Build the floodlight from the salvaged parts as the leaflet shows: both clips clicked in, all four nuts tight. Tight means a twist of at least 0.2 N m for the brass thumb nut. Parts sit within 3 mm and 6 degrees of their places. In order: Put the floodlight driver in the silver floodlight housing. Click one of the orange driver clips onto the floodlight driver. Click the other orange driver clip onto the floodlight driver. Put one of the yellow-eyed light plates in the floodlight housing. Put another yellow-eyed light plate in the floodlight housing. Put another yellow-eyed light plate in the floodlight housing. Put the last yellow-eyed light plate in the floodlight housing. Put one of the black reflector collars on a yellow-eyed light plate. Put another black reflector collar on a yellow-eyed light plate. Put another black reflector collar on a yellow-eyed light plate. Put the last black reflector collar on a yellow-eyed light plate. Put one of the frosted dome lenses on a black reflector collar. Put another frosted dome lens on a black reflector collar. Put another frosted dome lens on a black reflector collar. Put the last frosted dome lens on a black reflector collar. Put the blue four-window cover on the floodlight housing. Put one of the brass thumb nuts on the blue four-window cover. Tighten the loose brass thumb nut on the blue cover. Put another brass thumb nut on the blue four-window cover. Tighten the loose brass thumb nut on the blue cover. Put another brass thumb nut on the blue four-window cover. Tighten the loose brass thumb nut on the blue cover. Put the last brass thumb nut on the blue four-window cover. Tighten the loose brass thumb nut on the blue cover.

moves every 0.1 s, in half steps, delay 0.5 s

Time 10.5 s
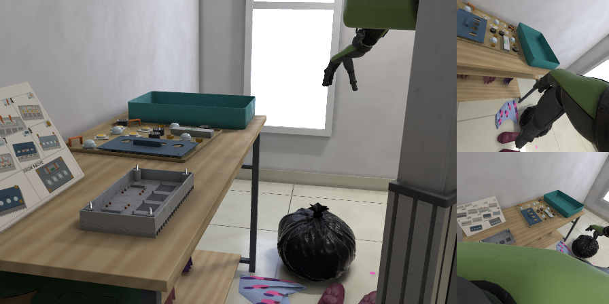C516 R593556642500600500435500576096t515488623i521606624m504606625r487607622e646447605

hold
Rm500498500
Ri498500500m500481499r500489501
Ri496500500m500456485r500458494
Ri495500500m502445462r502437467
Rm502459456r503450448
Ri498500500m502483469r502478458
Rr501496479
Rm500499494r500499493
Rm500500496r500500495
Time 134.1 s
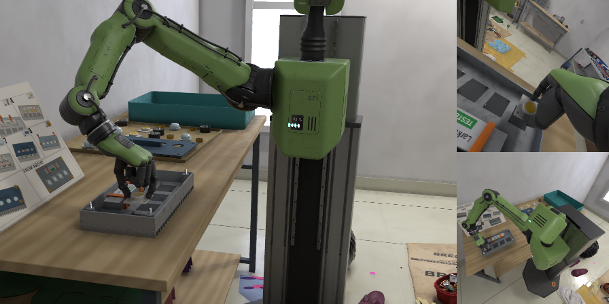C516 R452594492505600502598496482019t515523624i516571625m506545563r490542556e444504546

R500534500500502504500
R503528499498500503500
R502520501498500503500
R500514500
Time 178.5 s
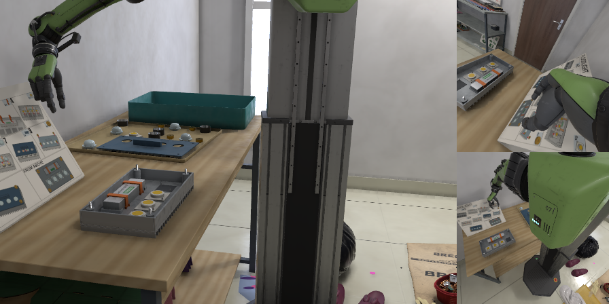C516 R386557562522597496492498400028t515517625i515576625m506543574r490540566e437481580

R489482517500504504500
R495490509
R498496503
R500500500500500500500
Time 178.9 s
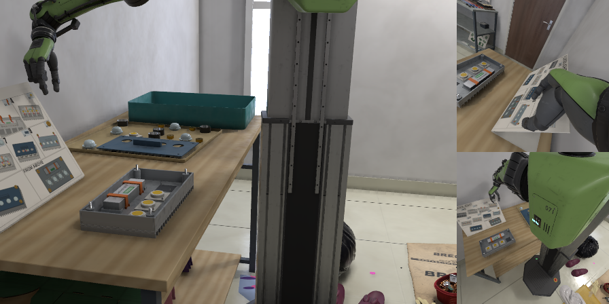C516 R380549570517598493485496401028t515517625i515576625m506543574r490540566e438483579

hold
hold
hold
B500500498
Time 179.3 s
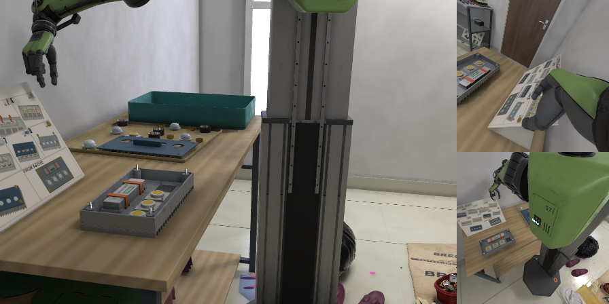C516 R379546572515599493483496402028t515517625i515576625m506543574r490540566e438483579

B500500489
B500500475
R500500504 B500500461
B500500449
B500500440
R501498503 B500500433
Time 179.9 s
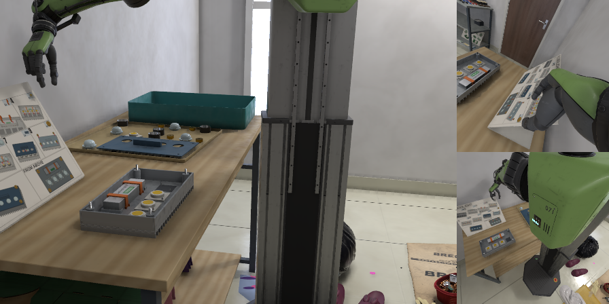C516 R379546574515599493482496402028t515517625i515576625m506543574r490540566e438483581

B500500427
B500500424
R501500503500502500500 B500500423
B500500426
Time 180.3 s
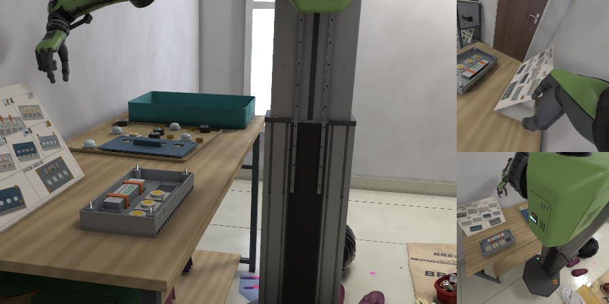C516 R380546600514599491468496405028t515517625i515576625m506543574r490540566e440483598

R500500500500500500500 B500500429
B500500436
R499498497 B500500445
B500500456
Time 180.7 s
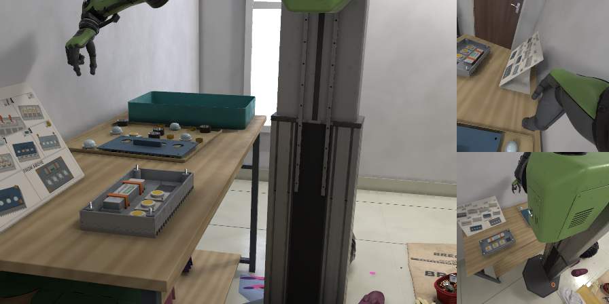C516 R391546639511599488448496415028t515517625i515576625m506543574r490540566e448483624

B500500468
R497500496 B500500481
hold
R497500496
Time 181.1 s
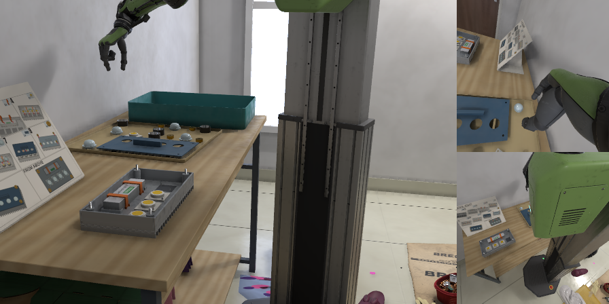C516 R407546671509599486432496427028t515517625i515576625m506543574r490540566e460483644

hold
hold
hold
hold
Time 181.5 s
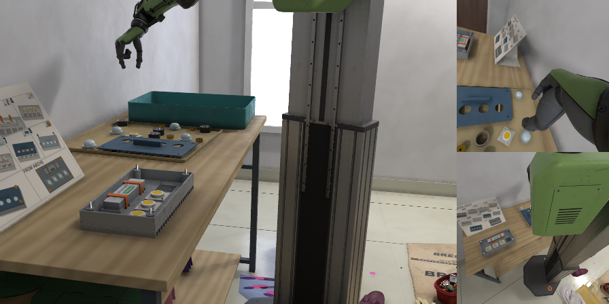C516 R413546680508599485427496431028t515517625i515576625m506543574r490540566e465483650

R500504500
R501514498e500516500
R501528498e500532500
R500540500e500542500
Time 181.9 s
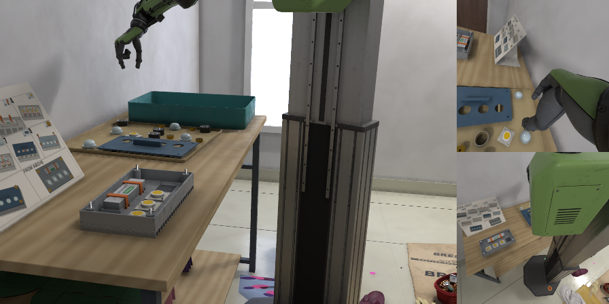C516 R413546680508599486427496431028t515517625i515576625m506543574r490540566e465483650

R499550502e502544501
R500556500e502546501
R500548500e502546501
R499544502e500544500
